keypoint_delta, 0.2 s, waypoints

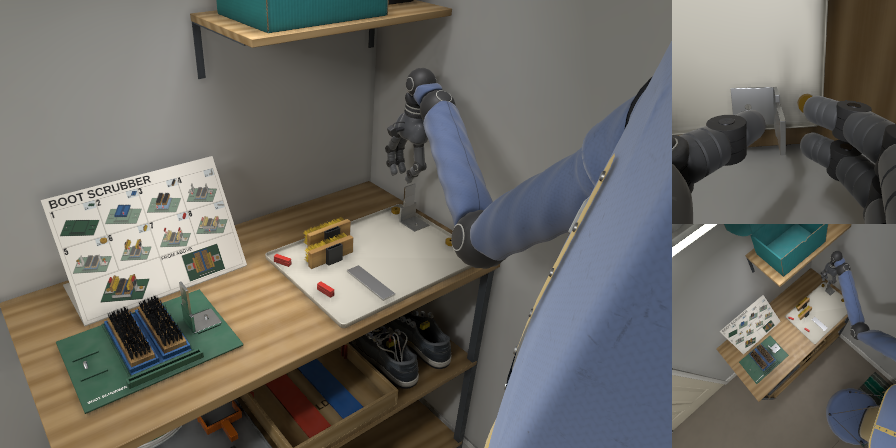R 200 725 1497, -9 99 7, -52 -11 85, 27, tips 0 -26 177, 15 24 178, -15 24 178. Base. Camera 901, 0 52 86, 100 -1 0

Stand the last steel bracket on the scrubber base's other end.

R514512518516500496507502501t500500500i500500500m500500500 B500500500
